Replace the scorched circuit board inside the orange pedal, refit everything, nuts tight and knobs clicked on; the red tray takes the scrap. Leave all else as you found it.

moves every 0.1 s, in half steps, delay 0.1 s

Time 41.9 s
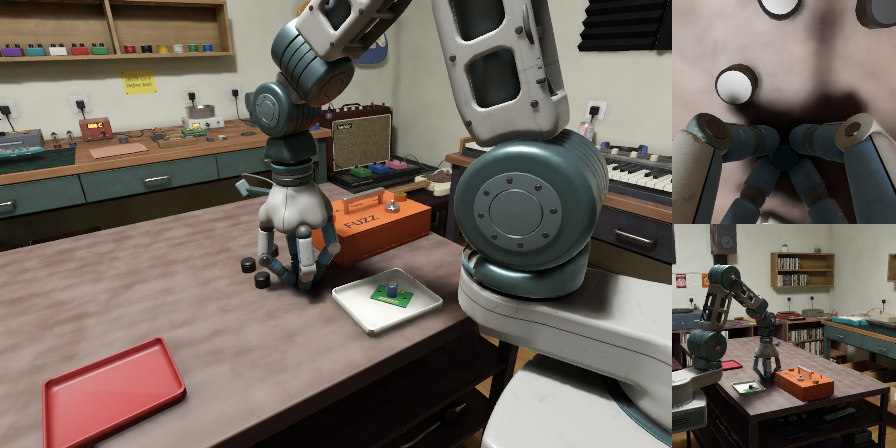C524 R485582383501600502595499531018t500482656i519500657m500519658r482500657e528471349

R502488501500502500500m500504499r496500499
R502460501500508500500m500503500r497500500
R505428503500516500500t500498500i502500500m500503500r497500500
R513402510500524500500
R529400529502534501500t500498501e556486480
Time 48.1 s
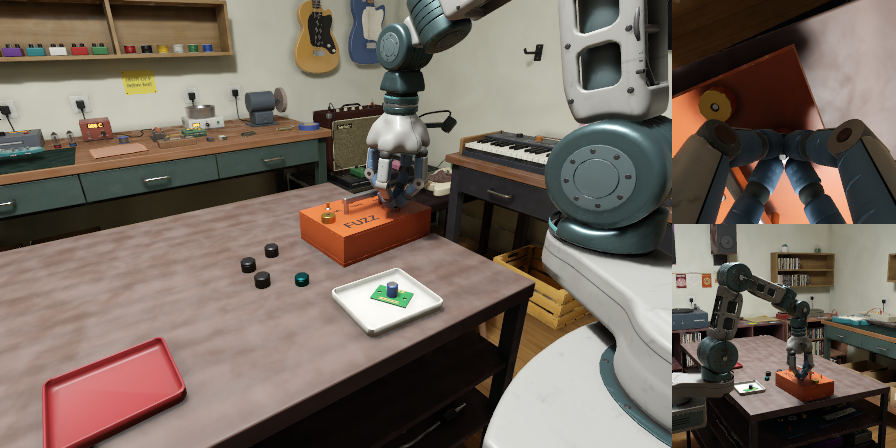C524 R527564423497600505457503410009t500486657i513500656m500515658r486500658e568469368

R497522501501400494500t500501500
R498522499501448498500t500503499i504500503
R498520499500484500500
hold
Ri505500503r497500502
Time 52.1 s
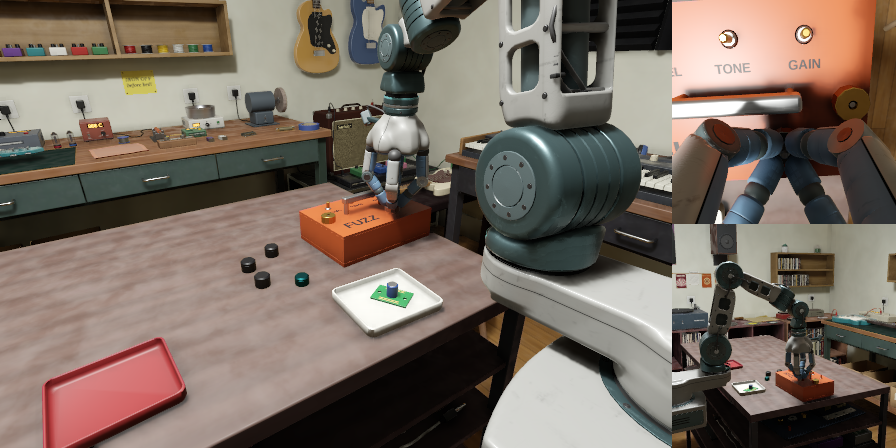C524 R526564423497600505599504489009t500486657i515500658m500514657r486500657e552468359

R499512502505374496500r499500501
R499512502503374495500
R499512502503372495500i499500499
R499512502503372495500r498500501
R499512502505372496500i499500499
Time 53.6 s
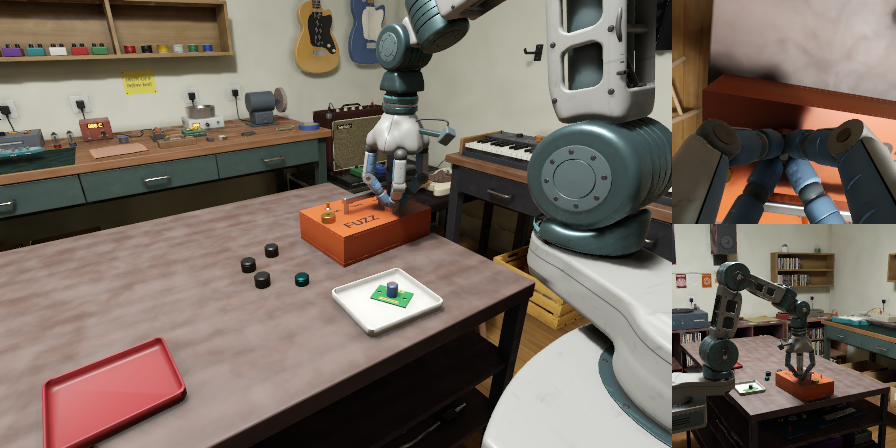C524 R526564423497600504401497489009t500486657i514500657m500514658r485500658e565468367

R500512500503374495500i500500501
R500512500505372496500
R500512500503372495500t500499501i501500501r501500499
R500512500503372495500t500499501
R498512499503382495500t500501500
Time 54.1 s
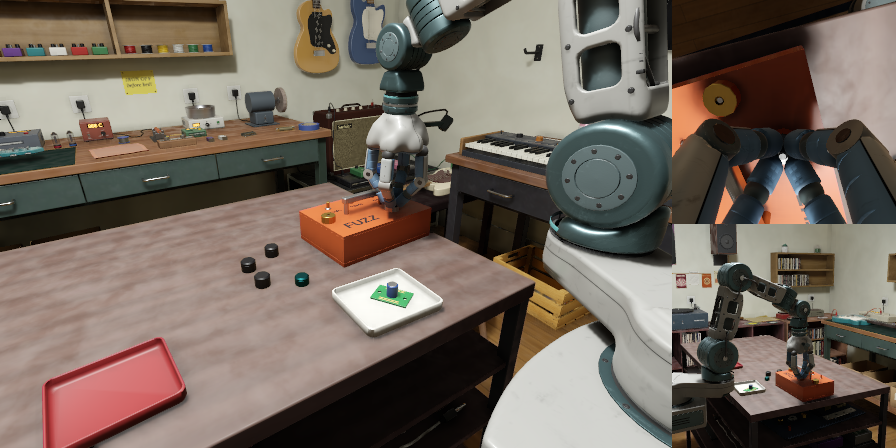C524 R527564423497600504466503406010t500485658i513500657m500514657r485500658e568469369

R498512499502424497500
R500514500501468498500r502500499
hold
hold
R500506500499524502500
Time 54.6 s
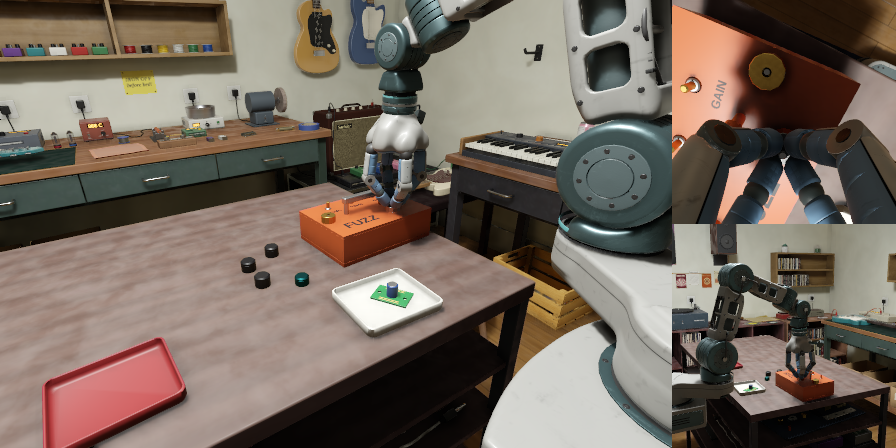C524 R526564423498600504521505402009t500485658i514500657m500514657r485500657e569470370

R500500500498556503500i501500501
R498498499498588503500m500499501
R500498500497610505500r501500500
R500500500497620505500i500500499m500499500
R500502500497624505500r499500500
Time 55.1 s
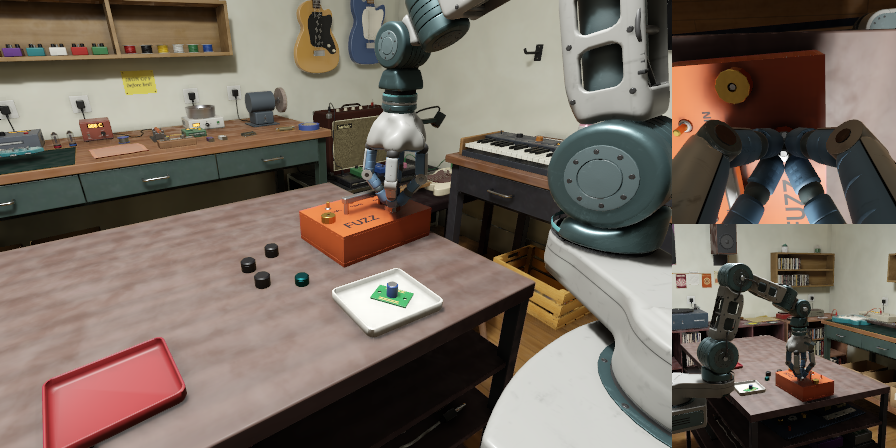C524 R526563423497600504465503406009t500486658i515500658m500514658r487500657e569469368

R500504500495624504500m500500499r499500500
R500502500495624504500
R500502500495624504500
R500502500497624505500
R500504500498622503500
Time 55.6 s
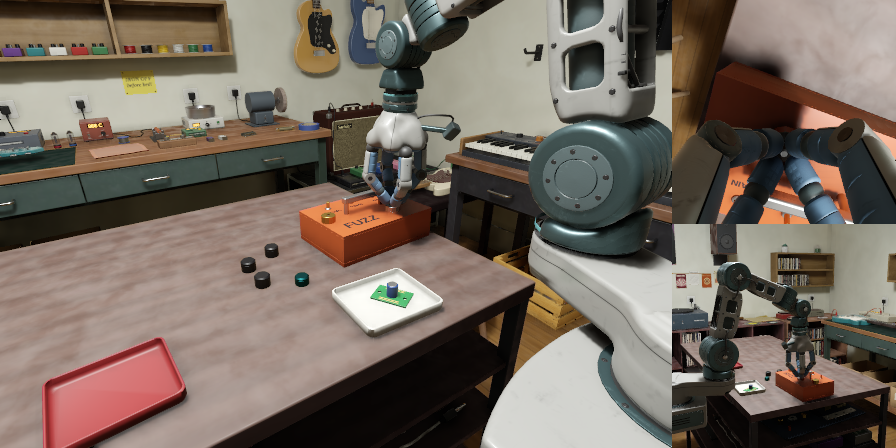C524 R526563423497600504400497491009t500486658i514500657m500514657r486500657e565468366

R500504500497622505500
R498502499495624504500
R500502500495624504500t500500499
R500502500497624505500
R500502500497624505500e491498492
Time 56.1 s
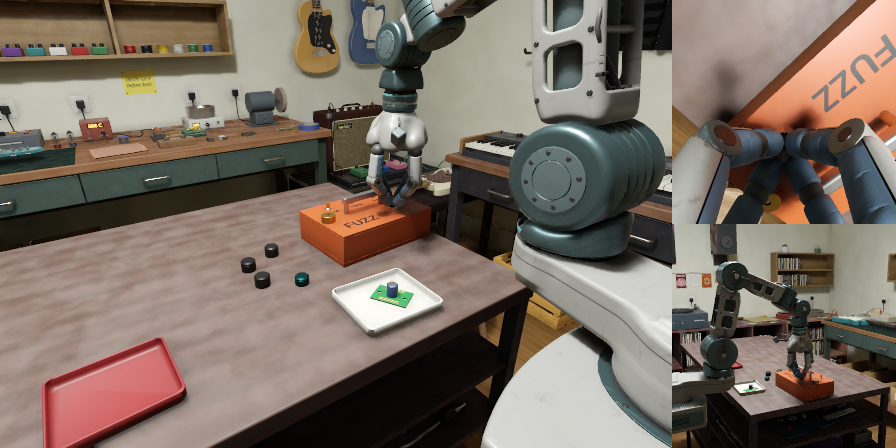C524 R526563423497600504448495586009t500486658i514500657m500514657r486500657e561468364

R500502500497624505500
R500504500497624505500
R498502499497622505500
R500502500495622504500
R502502501495624504500
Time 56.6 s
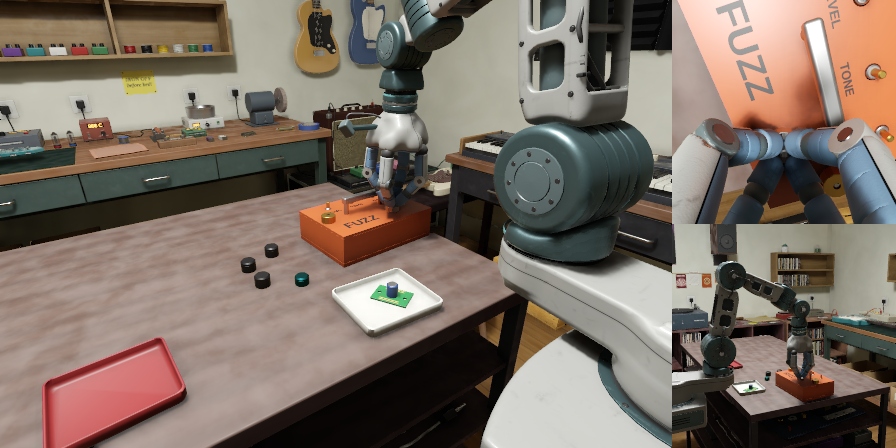C524 R526563423497600504554498584009t500486657i514500657m500514657r486500657e557468362

R500502500497624505500
R498502499498624503500
R500502500498624503500
R500502500497622505500
R500504500497618505500
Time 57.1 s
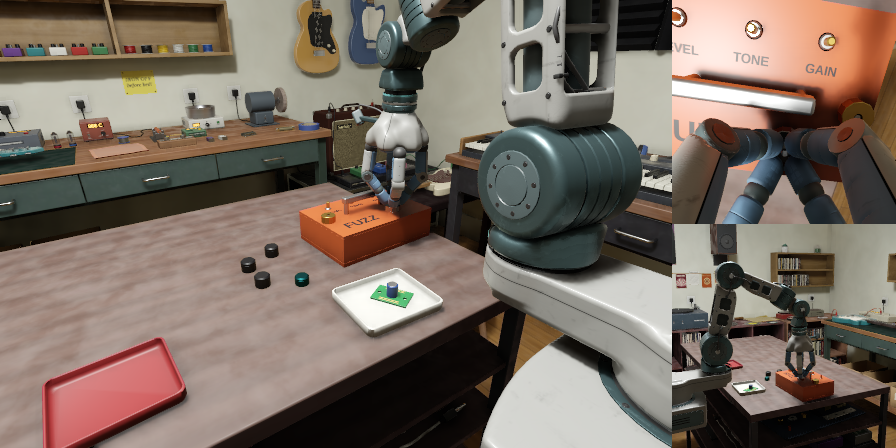C524 R526563423497600504599503487009t500486657i514500657m500514657r486500657e552468359

R500510500498598503500
R500514500499562502500
R498516499500486500500m500501501
R498514499500418496500r500500501
R500514500501382494500
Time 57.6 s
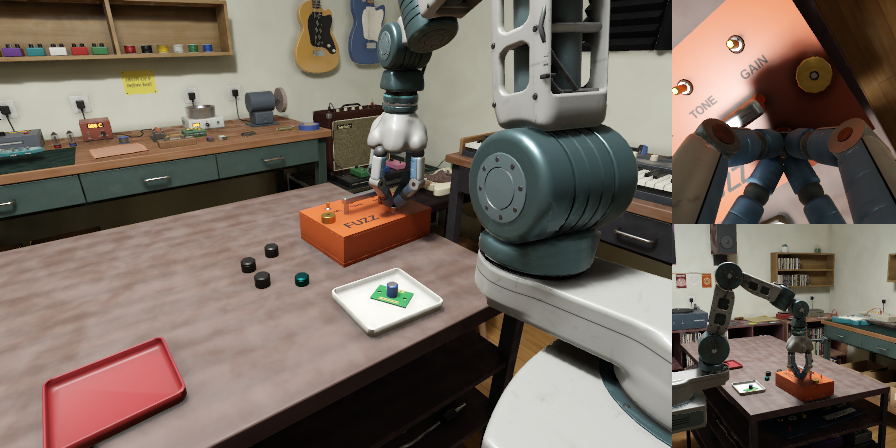C524 R527564423497600504573505432008t500486657i515500657m500513656r487500656e549468359

R500514500503374495500i499500500m500502502
R500514500502372497500m500502502e524500514
R501514503502372497500m500503502r498500502
R501514503502372497500r497500502
R499514502502374497500m500503502
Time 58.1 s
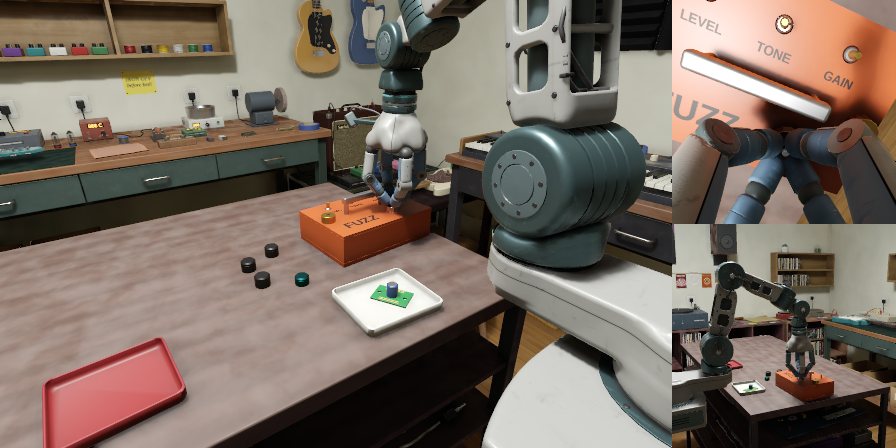C524 R526564423498600503594501533008t500486657i514500657m500513657r488500657e554468361

R499514502502374497500r496500502
R499514502502372497500t500500501m500503502
R499514502502372497500m500504502r496500503
R499514502502372497500r496500503
R499516502502374497500t500499501r496500502
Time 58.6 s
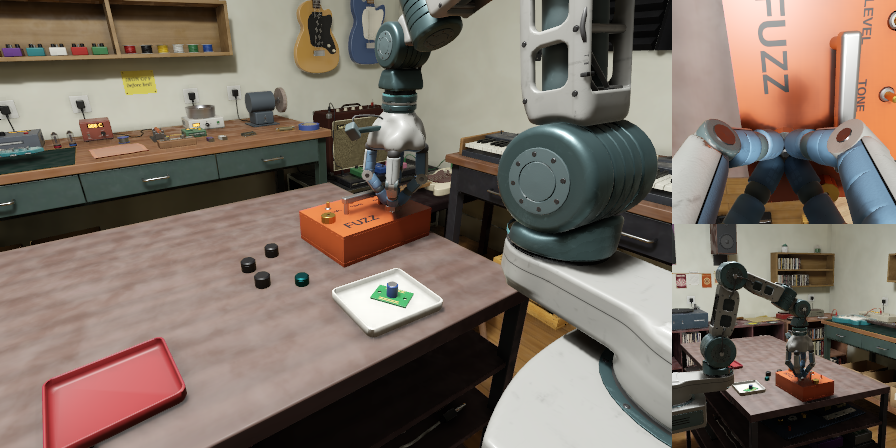C524 R527563423498600503511497599008t500487657i514500657m500514658r487500657e558468363

R499516502502374497500r495500502
R499516502502372497500t500498501
R499516502502372497500
R499516502502372497500
R498516499502374497500
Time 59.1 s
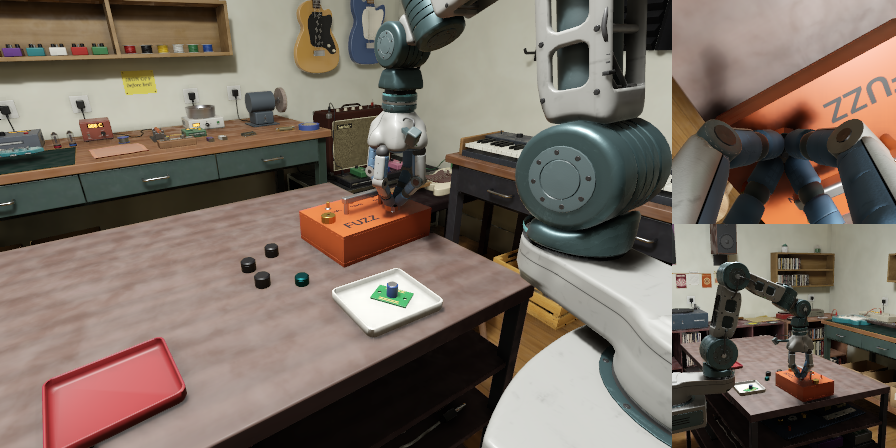C524 R527563423498600503422496563008t500487657i514500657m500514658r486500658e562468366

R498516499502374497500t500497501r498500501
R498516499502372497500i501500501r502500499
R498516499502372497500
R500516500503372495500
R501516498503372495500
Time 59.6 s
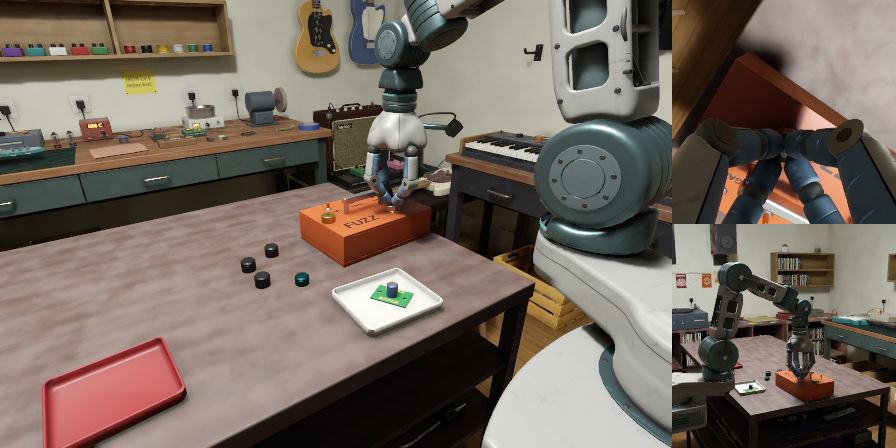C524 R526563423498600503415499447009t500486657i513500657m500514657r484500658e566469368

R501516498502374497500t500501500r501500499
R501516498502374497500m500504502
R501516498502382497500i502500502
R501516498502422497500m500505502
hold
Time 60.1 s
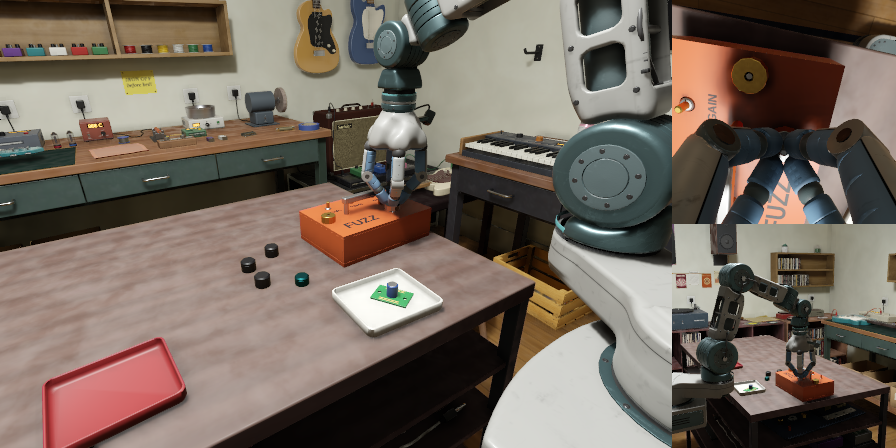C524 R526563423498600503508503400009t500485658i513500657m500513657r486500657e569470370

R500516500500492500500t500501499
hold
Ri503500502m500505503
R501516498
R501512498499512502500m500506503
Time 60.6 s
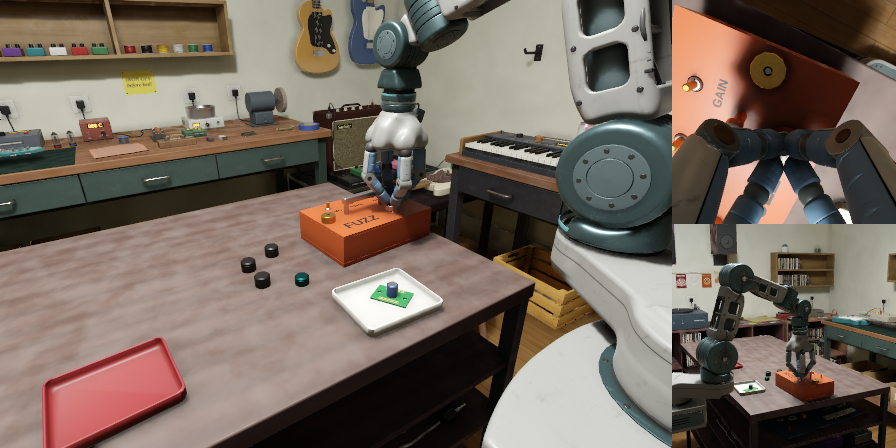C524 R526563423498600503521503402008t500486657i513500657m500513657r486500657e569470370

R501506498499538502500i504500502
R501502498499570502500
R501502498498600503500
R501504498498616503500i502500500m500503501
R500502500498622503500i499500499m500497499
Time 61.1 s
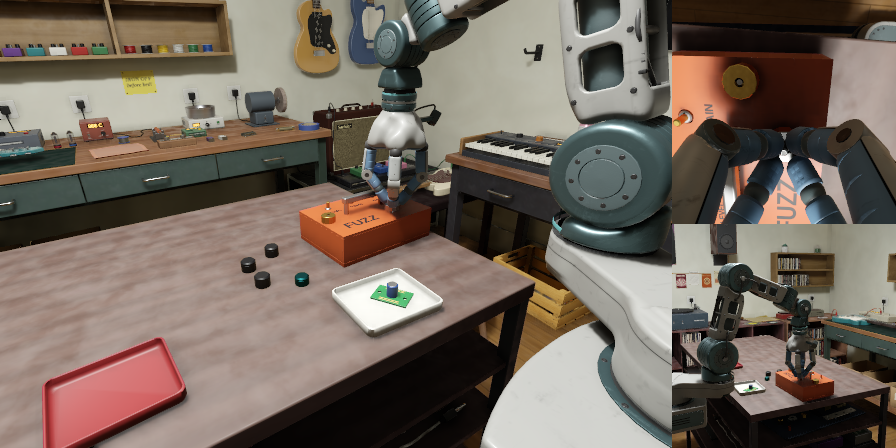C524 R526563423498600503475503403013t500486657i516500659m500518659r486500657e568469369

R498502499496624502500i498500498m500496498
R500502500496624502500i498500499
R500502500498624503500m500498499
R500502500498624503500
R500504500498624503500
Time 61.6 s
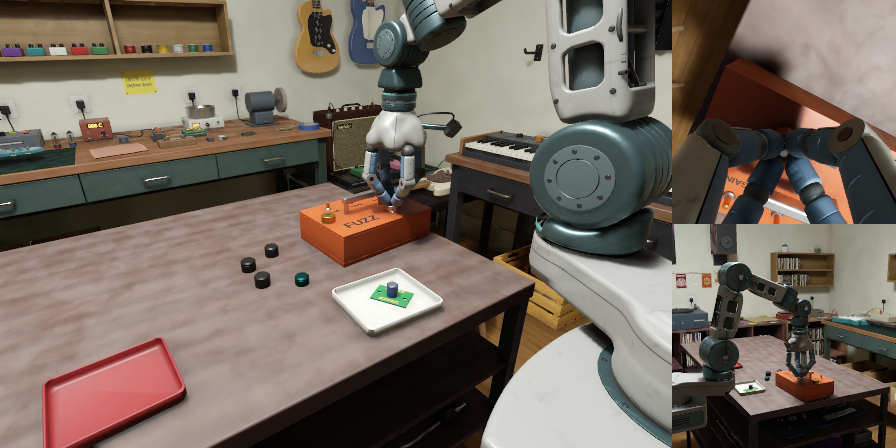C524 R526563423498600503402499480010t500486657i515500657m500515658r486500657e565468367

R500504500498624503500e491498495
R500502500498624503500
R500502500497622505500
R500504500497622505500
R500502500498624503500
